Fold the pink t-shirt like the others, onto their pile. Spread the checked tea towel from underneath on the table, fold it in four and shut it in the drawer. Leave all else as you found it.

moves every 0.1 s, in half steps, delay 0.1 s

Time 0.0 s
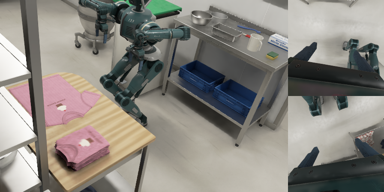C536 R452740744500600501556501417110e412694807 L517744673499600500445500583110e589685694

hold
B501501500
B502503501
B505507502
B507510502
B510514503
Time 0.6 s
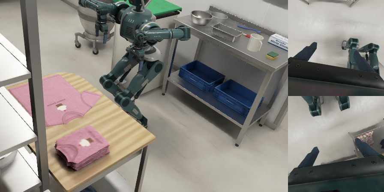C536 R452740742500600501556500417110e412694803 L517744671499600499444500583110e589685692

B512517504
B514520505
B516523505
B518526505
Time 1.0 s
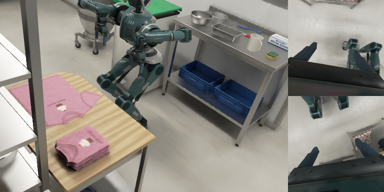C536 R453740732500600501557501418110e412694792 L519744661500600499443500582110e591685683

B520529506
B521530507
B522532508
B524534508
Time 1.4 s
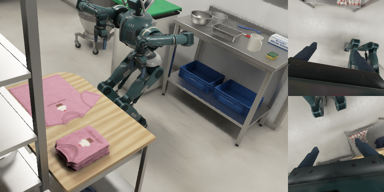C536 R454740716500600501559501419110e412694775 L521744646500600499442500581110e593685669

B526537508
B526538509
B527540509
B528540509
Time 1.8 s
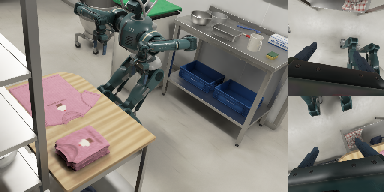C536 R456740692500600501561501421110e412694752 L525744625500600499439500580110e596685651

B528540509
B528540509
B528541509
B528540509
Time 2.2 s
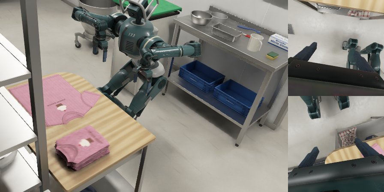C536 R459740673500600501563501422110e413694729 L529744607500600499438500578110e600685632

B527540509
B526538509
B526538509
B525536508
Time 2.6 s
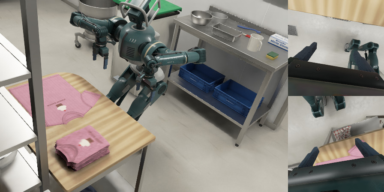C536 R462740651500600501565501424110e415694706 L534744587500600499435500576110e604685615

B524534508
B522532507
B520529507
B519527506
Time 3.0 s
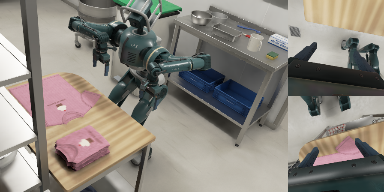C536 R466740630500600501567501425110e417694687 L539744568500600500434500575110e608685600

B517524506
B516522505
B513519504
B511516503
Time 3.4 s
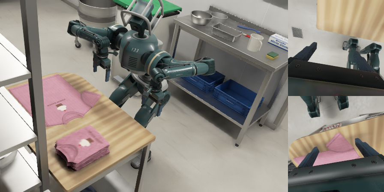C536 R468740619500600501568501426110e418694674 L542744558500600499433500574110e611685589

B508512503
B506508502
B504505501
hold
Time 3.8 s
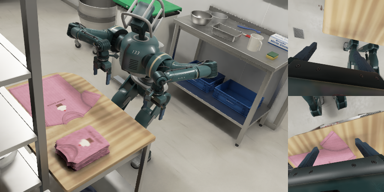C536 R469740613500600501568501427110e419694668 L544744553500600499432500573110e612685585

B502500500
B503500500
B506500500
B508500500
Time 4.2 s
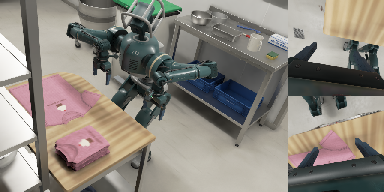C536 R468740612500600501568501427110e418694667 L543744552500600499432500573110e611685584

B510500500
B510500500
B509500500
B508500500
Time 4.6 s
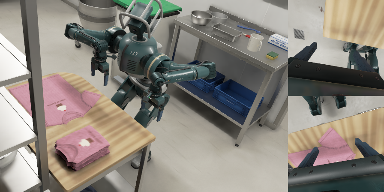C536 R465740609500600501568501427110e415694665 L540744549500600499432500573110e608685582

B506501500
B504501500
hold
hold
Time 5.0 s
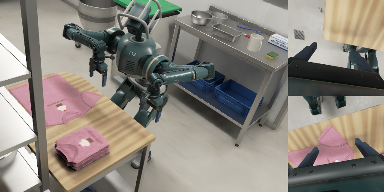C536 R464740608500600501568501427110e414694663 L539744547500600499432500573110e607685580

hold
hold
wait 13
R498500501 L498500501
R488500509500492500500 L487500505500508500500
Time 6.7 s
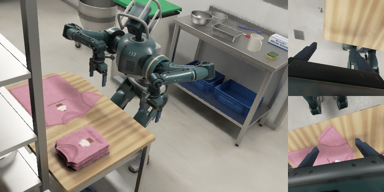C536 R464740608500600501568501427110e414694663 L539744547500600499432500573110e607685580

R477500517500484500494 L471500513500516500494
R459502528500476500500 L452502520500524500500
R447502535500468500490 L439502525500532500490
R442502539500464500500 L433502527500536500500
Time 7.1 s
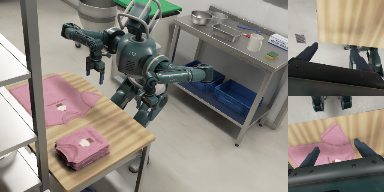C536 R456740613500600501579500439100e409697670 L530744551500600499445500584100e602687573

R442504539500462500495 L431504528500536500495
R442506539500462500500 L431504528500534500500
R441506537500464500496 L430506529503536501496
R439506536501464502500 L430506529503536501500
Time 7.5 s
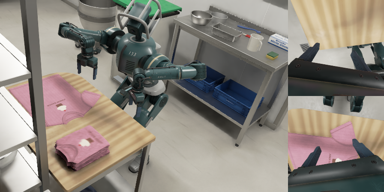C536 R444741621501600500593500463091e402701682 L515745557500600500468501595091e588679568

R439508536501464502495e479514559 L431508526501536502495
R437512537500464500500 L429508527501536502500
R439512536500464500495 L429508527500536500495
R438512534501464502500 L428510525500534500500
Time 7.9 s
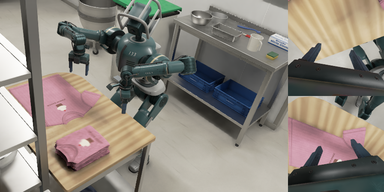C536 R430744629501600500599499489081e398705694 L500747563501600500495500600081e572671565

R435514533501464502495 L429514527501534502495e425492488
R434516534501464502500 L427514527501536502500e430512477
R434518534500464500494 L427516527501536502494e429526471
R433520532500464500500 L426516526501536502500e427534472
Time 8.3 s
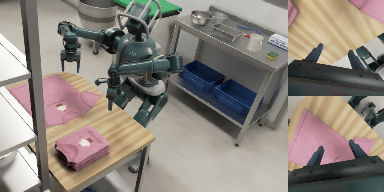C536 R417747636500600500599500515070e396710706 L485750568500600500520500598070e556673561

R433522532500462500494 L428518525501536502494e425528481
R430524531501462502500 L426520524501536502500e423518493
R430524531499464503494 L426522524501536502494e423530493
R431526528501466502500 L426522526500536500500e428574474
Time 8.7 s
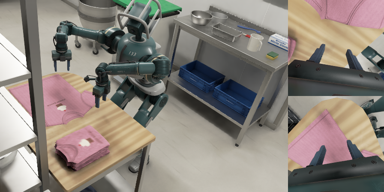C536 R402752642500600500591500541058e396713715 L469754573500600500545500589058e539678558

R435526527501468502500 L439520521501530502500e444602464
R455518517500478500500 L465512509501516502500e469578473
R482508509500490500500 Le492530490
hold
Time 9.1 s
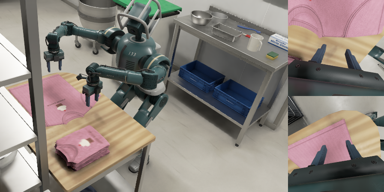C536 R393756646500600500583500555058e397715720 L461756576500600500557500582058e531693553

L500500500
hold
L501500497
L509496490497498499500
L519490482495498498500
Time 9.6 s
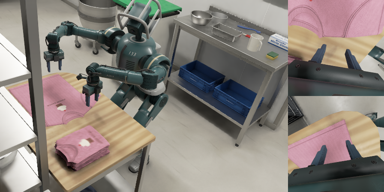C536 R393756646500600500583500555058e397715720 L461756575500600500557500582058e532692553

L528484472491496499500e529476502
L539480462489492498500e540468504
L550474456488490496500e549464505
L561470451488488496500e559464508
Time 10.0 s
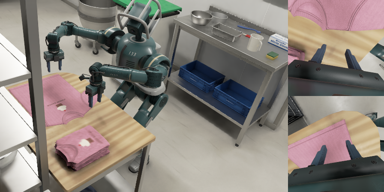C536 R393756646500600500583500555058e397715720 L469752568502600492553505585058e540687553

L571464450488486496500e568464511
L580464451490484495500e573468513
L589464454490482495500e583470516
L593468463492482496500e587476521
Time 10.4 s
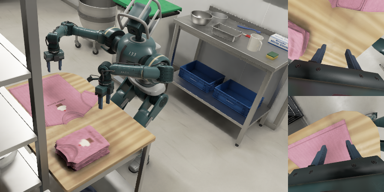C536 R393756646500600500583500555058e397715720 L484745559505599486544510589058e556680556

L595472473495482498500e590484524
L594478482497482499500e590496524
L592486493500484500500e588504524
L583494505504486500500e582514525
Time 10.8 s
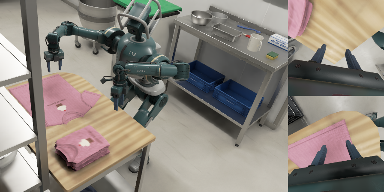C536 R393756646500600500583500555058e397715720 L503740554508598484532513594058e576679561

L573500513507488502500e575522523
L565504520508492504500e568530521
L554508525510496503500e559534516
L543512529510498505500e550538513
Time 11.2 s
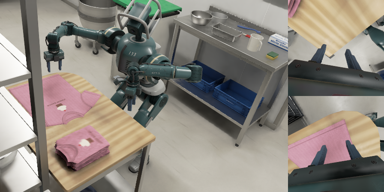C536 R393756646500600500583500555058e397715720 L518740557506599489525509596058e591685566

L533514530510500505500e540538510
L525514531510502505500e533538507
L518514530508502504500e525534503
L512512526507502502500e517528500
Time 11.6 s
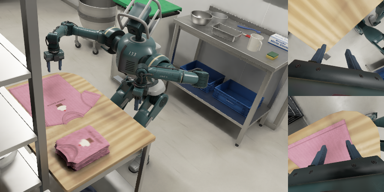C536 R393756646500600500583500555058e397715720 L525744564502600497526503597058e599694567

L508508521505504502500e511522500
L506506515e509516501
L503502507503502501500e507508502
L501502504
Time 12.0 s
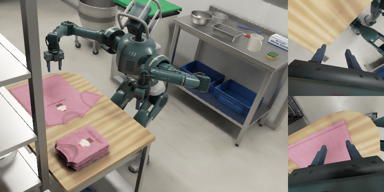C536 R393756646500600500583500555058e397715720 L526745568500600499528501596058e601697567

hold
hold
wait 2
L499500498501498502500
L496502495504498505500
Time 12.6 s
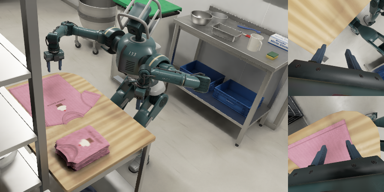C536 R393756646500600500583500555058e397715720 L526745568500600500528500596058e601698567

L495504491505496507500e503522497
L491508486508494510500e507528497
L485510484511492513500e507538495
L481512484512494515500e503552490
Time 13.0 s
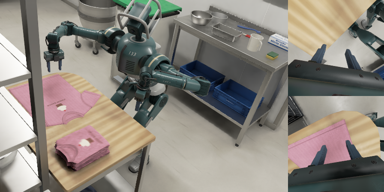C536 R393756646500600500583500555058e397715720 L524747565492600506524496597058e602704566

L475516484515494516500
L467520485517496517500e490568485
L458524486518498519500e481574479
L449526489520500518500e467576476
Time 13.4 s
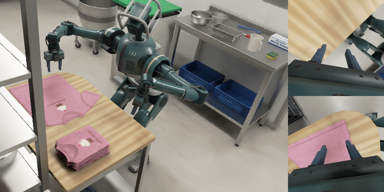C536 R393756646500600500583500555058e397715720 L517751562480596518522487597058e600719563

L436524494519504516500e453572471
L425524500516508515500e437568468
L416524508515512511500e425558466
L410522517512518508500e415544466
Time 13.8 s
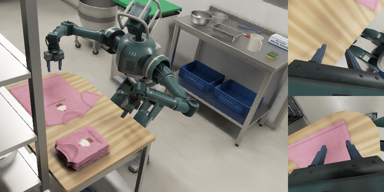C536 R393756646500600500583500555058e397715720 L502756562472591532530477593058e587733556

L404518523509522507500e402528466
L399514532504524505500e394518469
L401512537498526501500e389506473
L404508540492526496500e387490478
